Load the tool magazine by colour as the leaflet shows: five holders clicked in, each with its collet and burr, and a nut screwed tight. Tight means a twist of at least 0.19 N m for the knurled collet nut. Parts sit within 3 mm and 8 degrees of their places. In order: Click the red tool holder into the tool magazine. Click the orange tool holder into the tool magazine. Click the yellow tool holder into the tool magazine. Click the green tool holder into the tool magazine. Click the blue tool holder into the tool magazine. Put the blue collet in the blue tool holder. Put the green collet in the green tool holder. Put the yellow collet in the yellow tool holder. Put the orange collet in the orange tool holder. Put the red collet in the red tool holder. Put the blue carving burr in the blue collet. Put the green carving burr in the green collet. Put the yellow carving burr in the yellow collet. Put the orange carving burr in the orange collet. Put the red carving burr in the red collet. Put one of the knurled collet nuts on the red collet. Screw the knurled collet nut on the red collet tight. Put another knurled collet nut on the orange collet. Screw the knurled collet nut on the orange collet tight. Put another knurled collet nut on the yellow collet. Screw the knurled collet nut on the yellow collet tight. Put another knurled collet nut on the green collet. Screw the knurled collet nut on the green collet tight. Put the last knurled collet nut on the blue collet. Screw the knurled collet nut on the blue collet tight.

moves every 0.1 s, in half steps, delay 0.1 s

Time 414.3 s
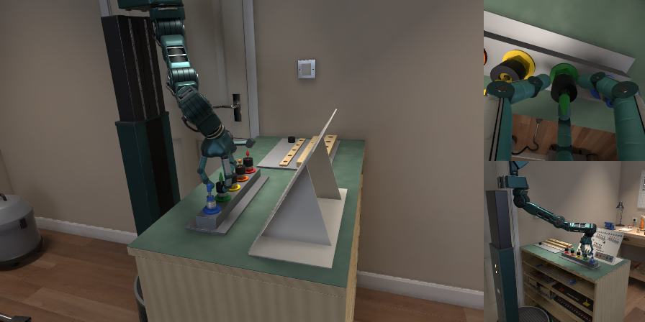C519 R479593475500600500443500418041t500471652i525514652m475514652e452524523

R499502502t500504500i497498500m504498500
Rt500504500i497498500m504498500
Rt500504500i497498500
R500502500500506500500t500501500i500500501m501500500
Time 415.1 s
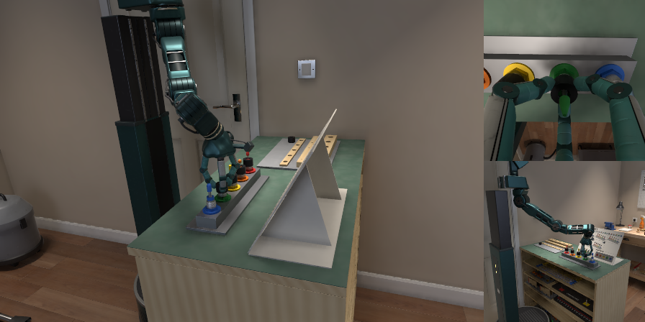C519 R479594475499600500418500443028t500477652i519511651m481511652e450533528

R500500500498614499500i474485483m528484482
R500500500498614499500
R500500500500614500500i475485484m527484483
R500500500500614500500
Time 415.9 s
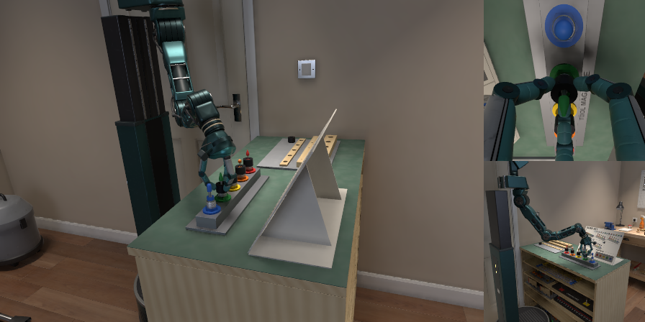C519 R479594475500600500443500582028t500478651i519511651m481511651e448554549

R501498498500508500500
hold
Rt500520490i476486485m525485484
Rt500510496i488493494m513492494
R500498500t500499500i500500501m500500501
R500496500i501500500m499500500
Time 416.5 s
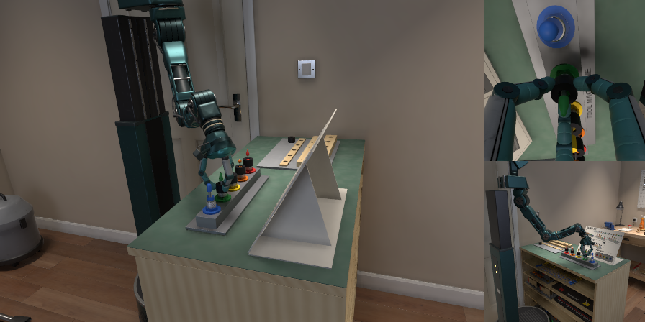C519 R479594475500600500450500587028t500478652i519511651m481511652e449555550

Rt500499500i501501500m499501500
R502498501502470501500t500499499i501501499m499501499
R502500501502426501500t500497499i502501499m498501499
R500500500500396500500
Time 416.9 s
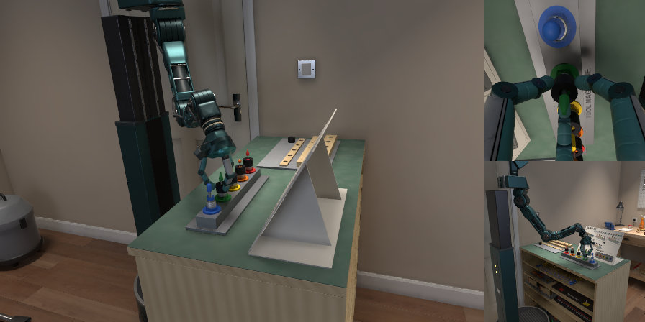C519 R479594475500600500443500582033t500475652i522513652m479512652e448555550

R498500499500386500500
R498500499501386498500
R500500500501386498500t500499501i501501501m499501501
R500500500501386498500i502501501m498501501
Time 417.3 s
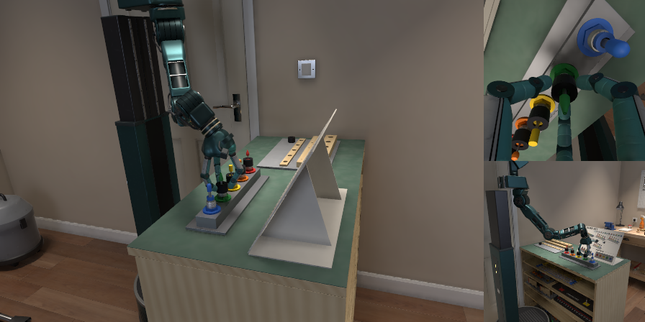C519 R479594475499600500402499518037t500473651i523513651m477513652e446549541

R501498498500386500500t500499501
R501498498500392500500
R501498498500400500500
R500500500502430501500t500499500
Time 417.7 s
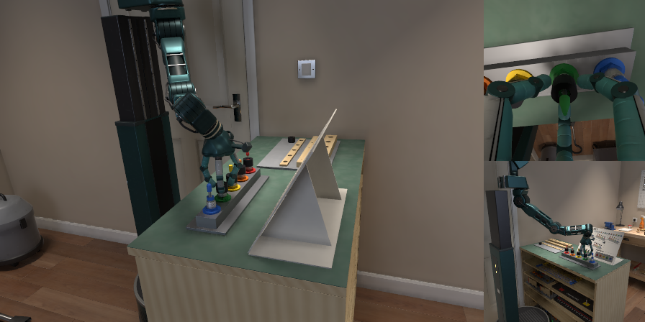C519 R479594475500600499420499440040t500471652i524514652m475514652e449534529

R501498503502468501500
hold
hold
hold
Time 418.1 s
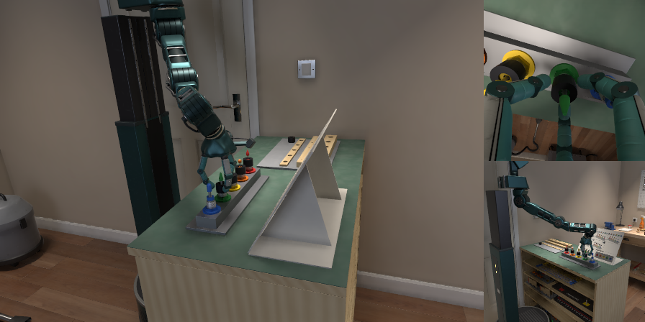C519 R479594475500600500443500418041t500471652i525514652m475514652e452525524

hold
R500502500t500502500i498499500m503498500
R500504500t500504500i497498500m504498500
Rm504497500
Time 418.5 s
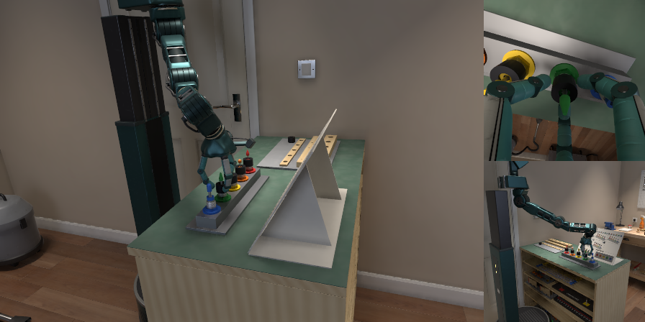C519 R479594475500600500443500418039t500472652i524514652m476514652e452525524

Rt500504500i497498500m504497500
Rt500504500i497498500
R501500498500506500500t500499500i499500500m501499499
R501500498500538500500t500509496i487493494m514492493
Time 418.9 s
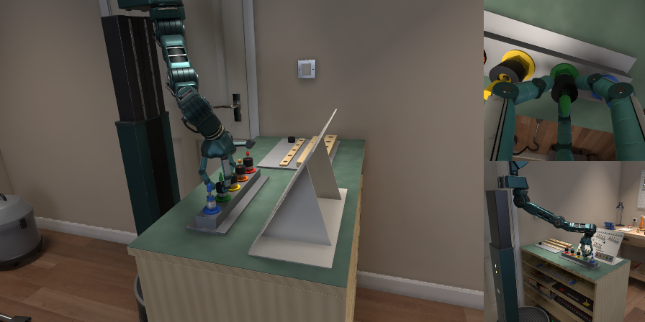C519 R479594475500600500443500418032t500476652i522512652m479512653e452525523

R500502500498574499500t500519491i476486486m526485485
R499502502498596499500t500522489i476486485m528484482
R501500503500606500500t500524488i474485483m530482480
R501500503501614498500t500525487i473484482m531482479
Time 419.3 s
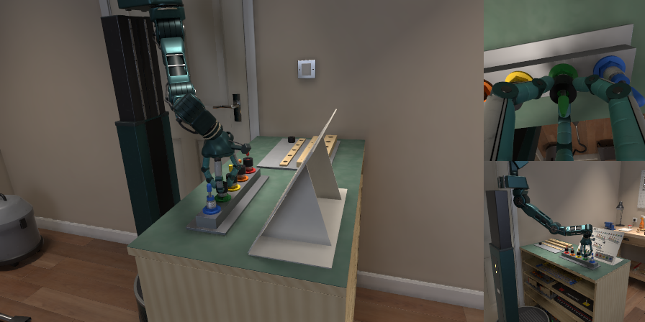C519 R479594475499600500408499460028t500476652i518511651m481511652e448537531

R502500501498614499500
R502500501498614499500
R502500501498614499500
R502500501498610499500
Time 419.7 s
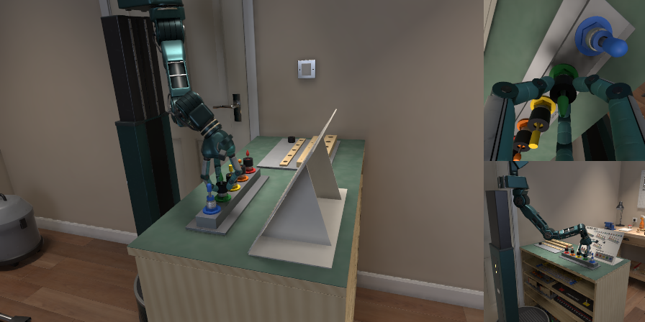C519 R479594475500600501409500541028t500476651i518510651m481511652e446550543

R503500499500600500500
R503498499499570502500
R503498499497532501500i474485483m530481479
Rm530481479
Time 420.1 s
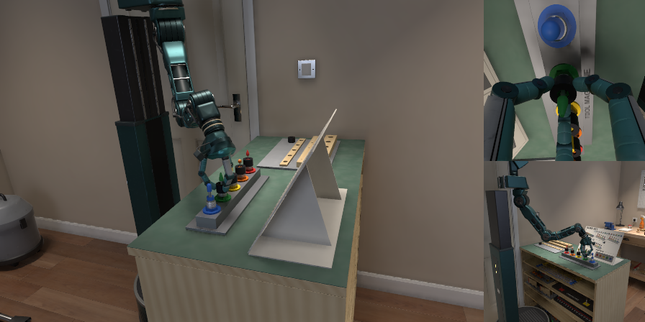C519 R479594475500600500449500586028t500476651i518511651m481511652e448555550

Rm530481479
Rt500524488i475485484m529481480
Rt500512495i487492493m515490492
Rt500499500i499500500m500500501
R503496499i501500500m499500500
Rt500499500i501500500m499501500
